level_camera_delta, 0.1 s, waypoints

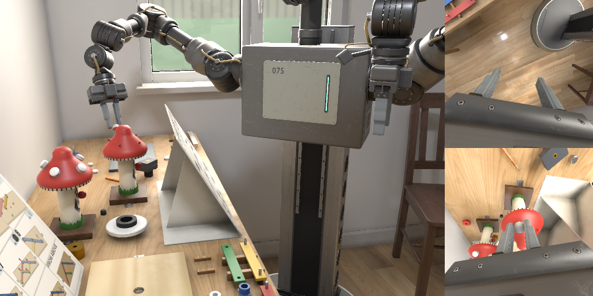R -336 302 1232, 23 91 -33, 84 -1 54, 20. L 320 204 808, 0 100 0, 46 0 89, 72. Camera 518, 0 30 95, 100 1 0

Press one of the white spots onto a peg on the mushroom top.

R507501489498499501480 L500500501500498500500
